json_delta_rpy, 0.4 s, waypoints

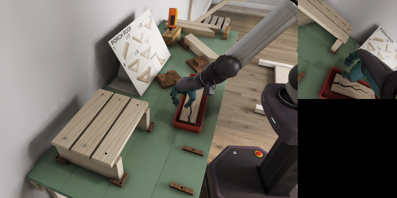R 509 45 123, 6 -2 -100, 94 -34 6, 20, tips 15 28 124, 24 63 125, 6 62 124, -10 41 66, -22 39 59. Base. Camera 608 679 721, 3 -74 -67, -100 -5 0

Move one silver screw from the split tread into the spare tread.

{"arm": {"position": {"x": -42.8, "y": -27.3, "z": -58.7}, "rotation": {"roll": 1.1, "pitch": 3.2, "yaw": 0.1}, "grip": 0.18, "thumb": {"thumb_x": -0.4, "thumb_y": 1.5, "thumb_z": 0.5}, "index": {"index_x": -0.1, "index_y": 0.9, "index_z": 1.1}, "middle": {"middle_x": -0.2, "middle_y": 1.3, "middle_z": 0.9}, "ring": {"ring_x": -0.5, "ring_y": -0.3, "ring_z": 0.0}, "little": {"little_x": 0.1, "little_y": -0.2, "little_z": -0.4}}}
